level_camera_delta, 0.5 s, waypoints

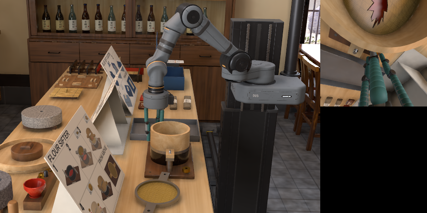R -6 727 1723, 0 100 0, -31 0 -95, 38. Base. Camera 772, 1 32 95, 100 -2 0

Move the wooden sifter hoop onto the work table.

R500398498499505500500
